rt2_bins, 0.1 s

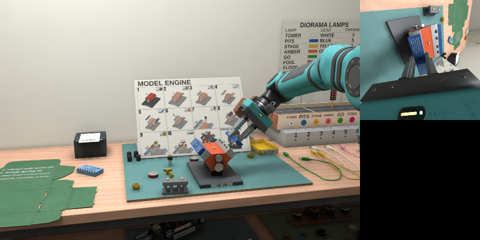R 680 278 136, -24 66 -71, -23 67 71, 26. Camera -433 289 473, 96 15 -24, 15 -99 -1

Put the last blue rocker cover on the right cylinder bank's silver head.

0 128 128 126 128 128 128 217
